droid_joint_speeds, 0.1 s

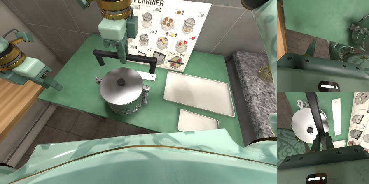R joints 117 9 -85 98 147 -117 56, 408 23 215, 0 -1 -100, 96 -28 0, 17. L joints 128 74 -109 135 136 -110 79, 360 301 142, 0 -1 -100, -27 -96 1, 42. Torso joints 270. Base. Camera 158 -4 435, 46 -4 -89, -8 -100 0

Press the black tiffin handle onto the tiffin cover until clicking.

[0.00, 0.00, 0.00, 0.00, 0.00, 0.00, 0.00, 1.00, 0.00, 0.00, 0.00, 0.00, 0.00, 0.00, 0.00, 0.62, 0.000, 0.000, 0.000, 0.00]
